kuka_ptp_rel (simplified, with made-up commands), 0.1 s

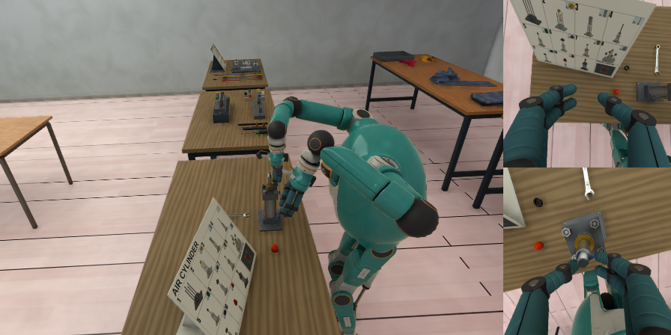R joints 112 23 -73 87 -76 92 0, 381 90 212, 1 -1 -100, -4 -100 1, 21, tips 0 -20 145, 12 19 147, -12 18 147. L joints 131 120 -89 127 -78 94 -47, 332 422 336, 42 8 -91, 16 -99 -2, 30, tips 0 24 146, 12 -23 147, -12 -23 147. Torso joints 481. Base. Camera 286 1203 940, 15 -85 -51, -99 -15 -3

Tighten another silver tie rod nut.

R: PTP_REL {A1 0.33, A2 -0.66, A3 -0.32, A4 -0.69, A5 0.21, A6 -0.24, A7 4.03}
R: GRIP(20.7)
L: GRIP(30.0)
